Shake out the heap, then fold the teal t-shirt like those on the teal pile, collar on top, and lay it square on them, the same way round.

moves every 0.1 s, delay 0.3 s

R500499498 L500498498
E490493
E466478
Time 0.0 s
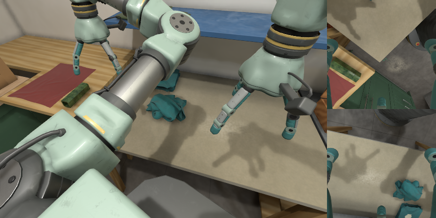C545 R545561307500600500418500558142t500418647i571541647m429541647e597502260 L449565368500600500582500442142t500582647i571459647m429459647e506533340 E535545

E438459
E420448
E425451
E450467
hold
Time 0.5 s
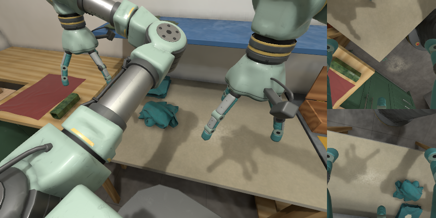C540 R534563312500600500411500546142t500418647i571541647m429541647e592503272 L430567359500600500589500454142t500582647i571459647m429459647e491534338 E527540

hold
hold
hold
L501499499
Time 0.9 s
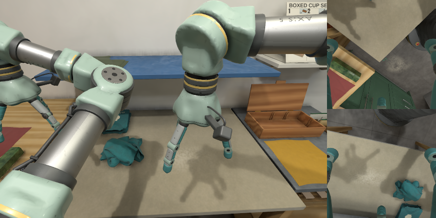C532 R516566315500600500403500526142t500418647i571541647m429541647e581507289 L404570339500600500597500474142t500582647i571459647m429459647e468537332 E515532

hold
B501499502
B507492513
B516482530
B526471549
B533463561
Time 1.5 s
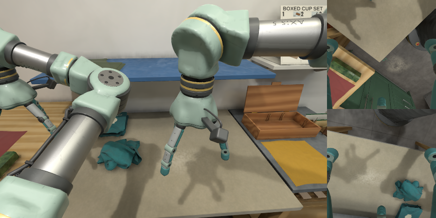C531 R516566316500600500403500525142t500418647i571541647m429541647e582507290 L404570339500600500597500475142t500582647i571459647m429459647e469538333 E514532

B537459568
B537460567
B532466559
B524474544
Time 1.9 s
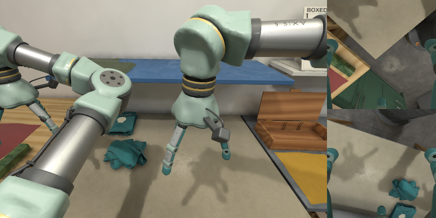C531 R517566316500600500403500525142t500418647i571541647m429541647e583507293 L405570340500600500597500475142t500582647i571459647m429459647e469538333 E514532

B514485526
hold
hold
hold
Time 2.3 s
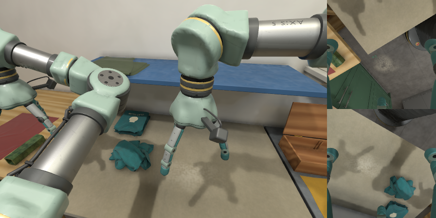C532 R515567315500600499403500525142t500418647i571541647m429541647e579506289 L403570339500600500597500475142t500582647i571459647m429459647e465537331 E514532

hold
hold
hold
hold
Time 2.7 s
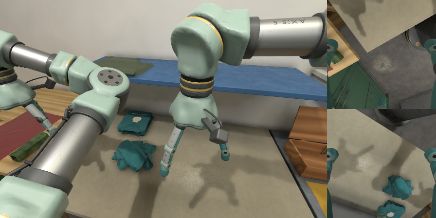C531 R515566315500600500403500525142t500418647i571541647m429541647e581506290 L404570339500600500597500475142t500582647i571459647m429459647e468538333 E514532

hold
hold
hold
hold
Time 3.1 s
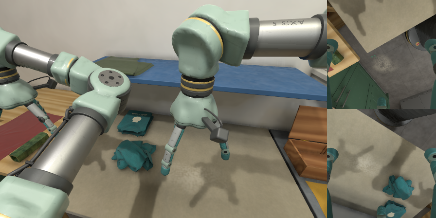C531 R515566315500600500403500525142t500418647i571541647m429541647e580507289 L404570339500600500597500475142t500582647i571459647m429459647e467538332 E514532

hold
hold
L500498498
L499498497499501502500
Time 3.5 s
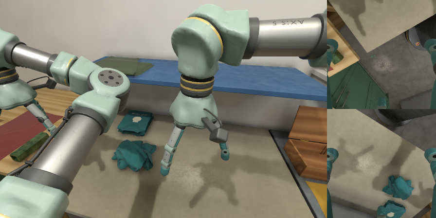C531 R515566316500600500403500525142t500418647i571541647m429541647e581507289 L404570339500600500597500475142t500582647i571459647m429459647e468538332 E514532

L497498496498502503500
L496498496497504504500
L495497496497505505500
L493496495496506506500
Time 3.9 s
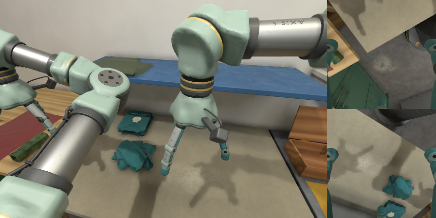C531 R515566316500600500403500525142t500418647i571541647m429541647e581507289 L403570339499600499597501474142t500582647i571459647m429459647e468538332 E514532

L492495494495506508500e499516503
L490495493493507509500e499519503
L490494492492508510500e497523504
L489493492490510510500
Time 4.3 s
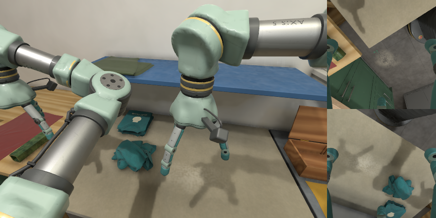C531 R515566316500600500403500525142t500418647i571541647m429541647e581507289 L401570338493600495595506468142t500582647i571459647m429459647e468541333 E514532

L489491492489511511500
L488490492487512512500e499525502
L489488493486513513500e497529502
L489486493484513514500e496531501
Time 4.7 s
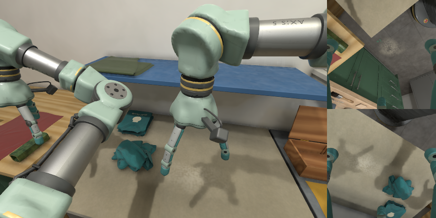C531 R515566316500600500403500525142t500418647i571541647m429541647e581507289 L396568335480597486590513457142t500582647i571459647m429459647e467548334 E514532

L491485494482514514500e499532500
L492483495480515515500e499534499
L495481497477516515500e498536498
L497480499475516516500e496538497
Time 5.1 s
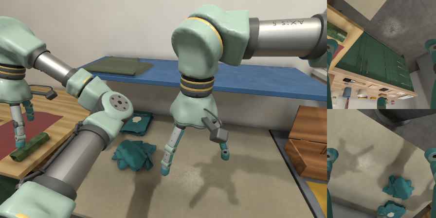C531 R515566316500600500403500525142t500418647i571541647m429541647e581506289 L391563333461589474579517441142t500582647i571459647m429459647e466558335 E514532

L501478501472515516500e494538496
L504477503470515516500e495539494
L508477506467515516500e495541492
L513477509466514516500e493540491
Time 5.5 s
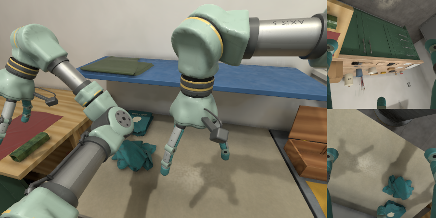C531 R515566315500600500403500525142t500418647i571541647m429541647e581507289 L389556332437566460560509421142t500582647i571459647m429459647e464570334 E514532

L518476512464512516500e490541489
L522476513463510516500e487540488
L525477514462508516500e485538487
L528478514461506517500e481537486
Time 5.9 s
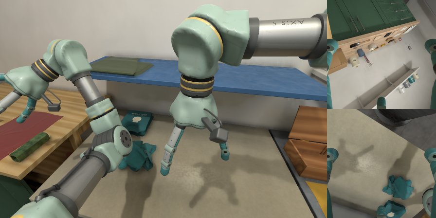C531 R515566315500600500403500525142t500418647i571541647m429541647e581507289 L391548335421538452547488413142t500582647i571459647m429459647e462585331 E514532

L530478514462502517500e476533486
L532479511463499518500e470528487
L532478509465495518500e464522488
L533479506467491518500e458517489
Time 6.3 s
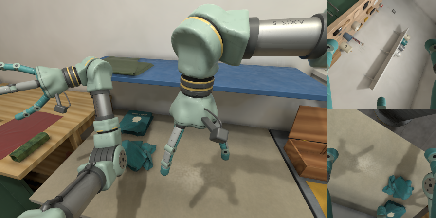C531 R515566315500600500403500525142t500418647i571541647m429541647e580506289 L400539340412497452544457421142t500582647i571459647m429459647e455598326 E514532

L532480503469487519500e453511490
L533484501471484519500e448506489
L533488500472481520500e445501488
L533494500473478520500e442497486
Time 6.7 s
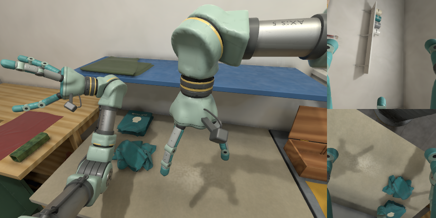C531 R515566315500600500403500525142t500418647i571541647m429541647e581507289 L413530344423454457563439452142t500582647i571459647m429459647e441605322 E514532

L533502500474475521500e442494484
L532511502475473521500e442490482
L530519503476473522500e443487480
L527525506477474523500e446484478
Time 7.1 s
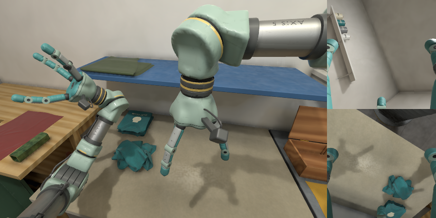C531 R515566315500600500403500525142t500418647i571541647m429541647e581507289 L424527345445426461583445486142t500582647i571459647m429459647e420605317 E514532

L526529508477478525500e450482478
L526530513476486526500e456479479
L529531519472498526500e463479482
L533529526467511523500e473480487
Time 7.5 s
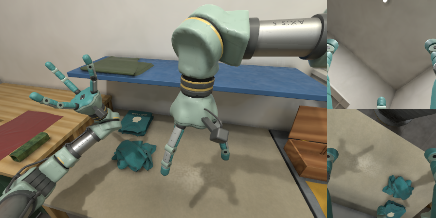C531 R516566316500600500403500525142t500418647i571541647m429541647e581507289 L437535348484404477592477532142t500582647i571459647m429459647e400600309 E514532

L538529530463522518500
L540529531460530512500
L542532529459534507500
L542536526457534504500
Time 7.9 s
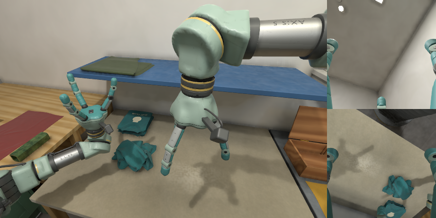C531 R516566316500600500403500525142t500418647i571541647m429541647e581507289 L447545356510401509594513530142t500582647i571459647m429459647e389593303 E514532

L541540521456533502500e494490500
L537543516456530502500e492490497
L531545511457526503500e490490494
L522543508459520506500e486486491
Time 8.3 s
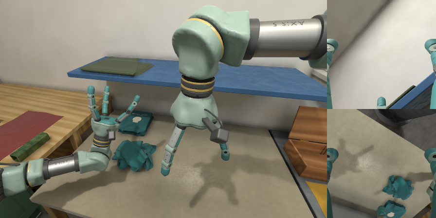C531 R516567316500600500403500525142t500418647i571541647m429541647e581507289 L462558368531418548595524481142t500582647i571459647m429459647e386588303 E514532

L511538505464514510500e483484487
L497530504472508514500e478481482
L484518503481504519500e476479477
L474506503489502523500e475476474
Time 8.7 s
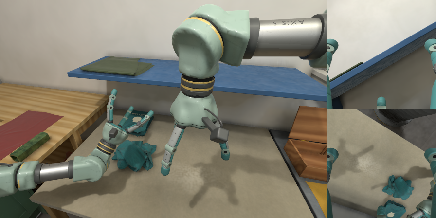C531 R516566316500600500403500525142t500418647i571541647m429541647e581507289 L473575373552451570583508444142t500582647i571459647m429459647e381584300 E514532

L468494501496501527500e474472471
L465484498502502529500e476470470
L465477494506504530500e478469469
L470473488508507530500e481469470
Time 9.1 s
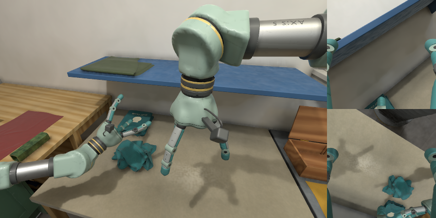C531 R516566316500600500403500525142t500418647i571541647m429541647e581507289 L467582375563482575577513438142t500582647i571459647m429459647e372575291 E514532

L477471483510510529500
L487473477511513529500
L496477473513516528500
L504484469515520527500
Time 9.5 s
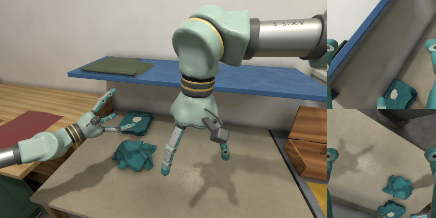C531 R516566316500600500403500525142t500418647i571541647m429541647e581507290 L455574372571503570561547436142t500582647i571459647m429459647e365564280 E514532

L511491467517524526500
L514499467518526526500
L516506467520528525500
L518513467521529523500
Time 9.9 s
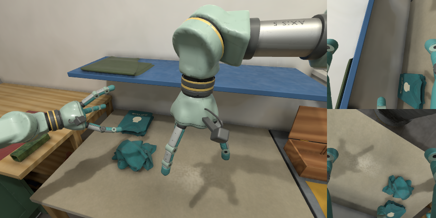C531 R516566316500600500403500525142t500418647i571541647m429541647e581507290 L454569363580517557531571436142t500582647i571459647m429459647e363556275 E514532

L519517468522531522500e506514518
L519520470523532521500e508515522
L517522472524533520500e511516524
L516524474525534519500e513516527
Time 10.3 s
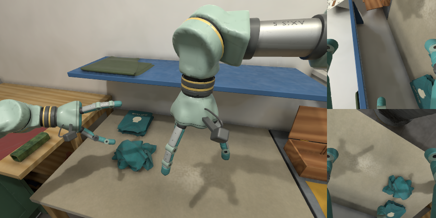C531 R516566316500600500403500525142t500418647i571541647m429541647e581507290 L461573350589533531482589458142t500582647i571459647m429459647e364558277 E514532

L514525476525535519500e514514528
L511524479525535518500e516511529
L508522482524535517500e517509529
L505520485523534516500e517505528
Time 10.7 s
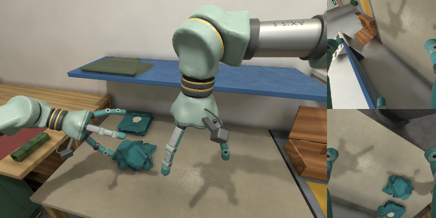C531 R516566316500600500403500525142t500418647i571541647m429541647e581507289 L466582340587549506451587500142t500582647i571459647m429459647e367563286 E514532

L503519487523534515500e517503527
L501517491522533515500e518501527
L499514494521533514500e520500527
L497512497520532514500e520497526
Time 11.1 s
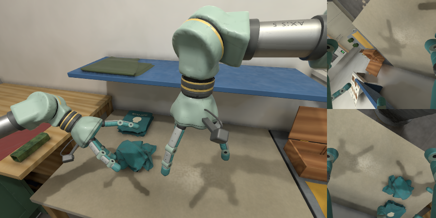C531 R516567316500600500403500525142t500418647i571541647m429541647e581507289 L468590335576564489445572541142t500582647i571459647m429459647e373565295 E514532

L495510500519531513500e517496522
L494509502518530513500e517496521
L494506505517528513500e518494521
L494504506516527512500e517491519
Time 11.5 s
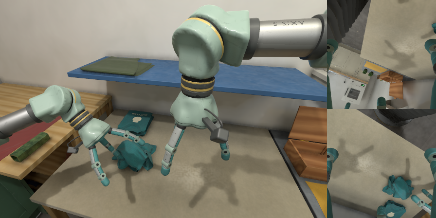C531 R516567316500600500403500525142t500418647i571541647m429541647e581507289 L467596333557580481459548578142t500582647i571459647m429459647e379565303 E514532

L493502508514526512500
L493499509513525511500
L493498510512523511500
L494497510511521511500
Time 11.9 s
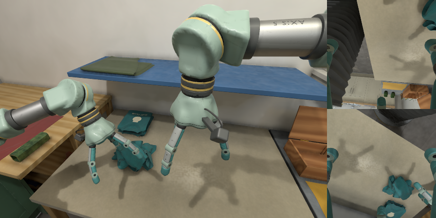C531 R516566316500600500403500525142t500418647i571541647m429541647e581507289 L463599335535592482488523597142t500582647i571459647m429459647e384561309 E514532

L494496510510519510500
L495495509509517509500
L496495509508516509500e509491509
L496495508507515508500
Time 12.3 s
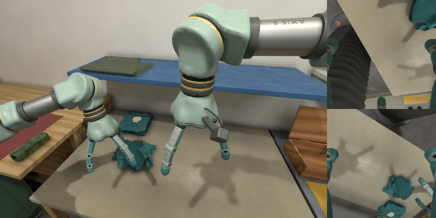C531 R516566316500600500403500525142t500418647i571541647m429541647e581506289 L460599339520597487511511599142t500582647i571459647m429459647e389559314 E514532

L497494508507513507500
L497494507506511506500
L498494506505509506500
L498495504503507505500
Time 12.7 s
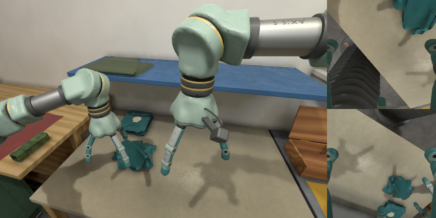C531 R516566316500600500403500525142t500418647i571541647m429541647e581507289 L458598343508599494529504596142t500582647i571459647m429459647e392556317 E514532

L499496503502505504500
L500497501502503502500
L500498500501502501500
L501498499
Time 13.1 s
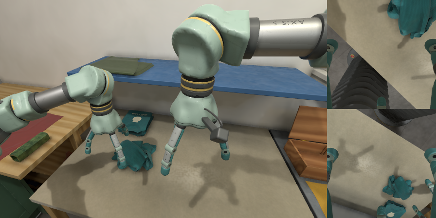C531 R516566316500600500403500525142t500418647i571541647m429541647e581507289 L457596346501600499540501592142t500582647i571459647m429459647e394554318 E514532

hold
hold
hold
hold
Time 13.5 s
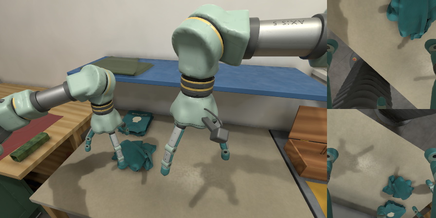C531 R516566316500600500403500525142t500418647i571541647m429541647e581507289 L456596346500600500542500591142t500582647i571459647m429459647e395554318 E514532

L501497498
L502497497
hold
L501498498
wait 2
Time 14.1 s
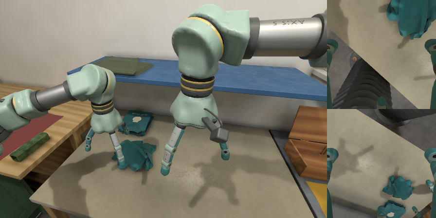C531 R516566316500600500403500525142t500418647i571541647m429541647e581507289 L457596346500600500542500591142t500582647i571459647m429459647e395554318 E514532

L502499499t500494500i495503500m505503500
L503499500t500488500i490506500m511506500
L505501502t500489500i490506500m510506500
L506502503t500491500i491505500m509505500
L509504505t500494500i490505500m509506500
L511504506t500495500i490506500m510506500
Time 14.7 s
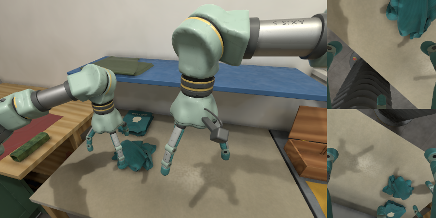C531 R516566316500600500403500525142t500418647i571541647m429541647e581507289 L457596346500600500542500591127t500571647i562464647m438464647e395554319 E514532

L514506508t500495500i491506500m509505500
L515507509t500493500i491506500m510505500
L515509509t500492500i490506500m510505500
L515510509t500492500i490505500m510506500
